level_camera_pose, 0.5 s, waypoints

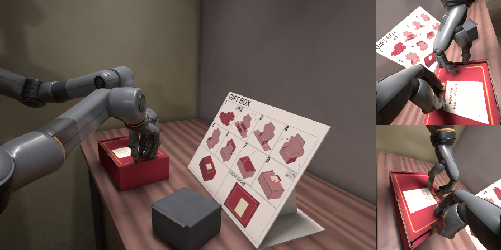R -141 331 767, -13 99 8, 39 -2 92, 21, tips 17 28 123, 25 65 125, 6 66 124, -14 65 121. L -149 323 868, -9 100 0, -94 -8 34, 21, tips 16 -28 124, 25 -66 125, 6 -66 125, -14 -66 121. Base. Camera 429, 0 29 96, 100 -2 0
R465583442487599508539498592021t500500500i500500500m500500500r500500500 L463581467491600500406492534021t500500500i500500500m500500500r500500500 B500500500

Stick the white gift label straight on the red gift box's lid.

R465584441485599508540499592021r500504502 L461581466484599494401484500021t500500501i500499500
